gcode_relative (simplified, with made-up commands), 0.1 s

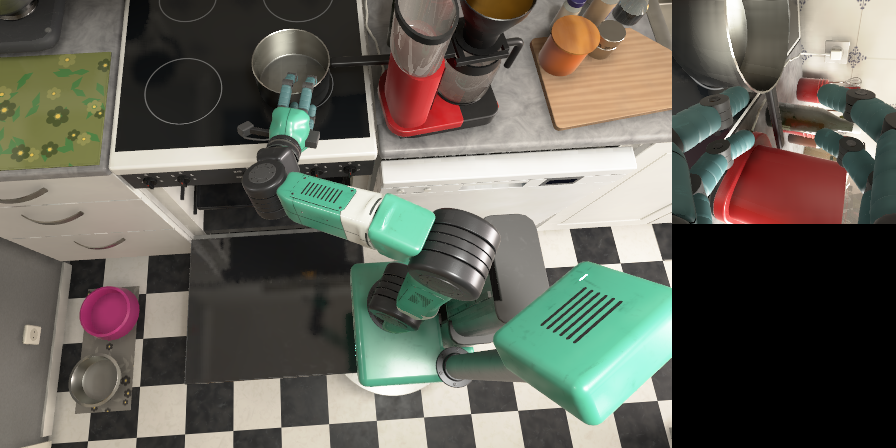R 245 -366 1018, -22 -91 -34, -8 -33 94, 47, tips 18 -31 146, 18 31 147, -18 31 147, -18 -31 147. Camera 215 147 1771, -2 -31 -95, -100 6 0

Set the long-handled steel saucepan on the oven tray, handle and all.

G91 G1 X0.0 Y0.0 Z-4.7 A0.0 B0.0 C0.0 S47.5
